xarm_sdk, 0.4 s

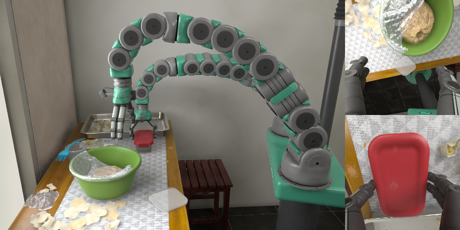R 768 -83 67, 1 0 -100, 96 29 1, 92, tips 0 -58 145, 12 51 147, -12 51 147. L 679 356 291, 0 0 -100, 0 -100 0, 126, tips 0 75 145, 12 -74 147, -12 -74 147. Camera 298 1255 666, 22 -92 -32, -97 -23 0
right.set_servo_cartesian([768.3, -83.1, 67.4, 179.6, 0.2, 106.8])
right.set_gripper_position(620)
right.move_thumb(0.0, -57.8, 145.3)
right.move_index(11.5, 51.2, 146.6)
right.move_middle(-11.5, 51.2, 146.6)
left.set_servo_cartesian([678.6, 356.1, 291.0, -180.0, 0.0, 0.0])
left.set_gripper_position(850)
left.move_thumb(0.0, 75.1, 145.4)
left.move_index(11.5, -74.1, 146.5)
left.move_middle(-11.5, -74.1, 146.5)

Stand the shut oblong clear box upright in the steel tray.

right.set_servo_cartesian([768.4, -83.3, 70.8, 179.8, 0.1, 106.8])
right.set_gripper_position(519)
right.move_thumb(0.0, -36.9, 145.8)
right.move_index(11.5, 35.8, 146.8)
right.move_middle(-11.5, 35.8, 146.8)
left.set_servo_cartesian([678.7, 356.1, 290.8, -180.0, 0.0, 0.0])
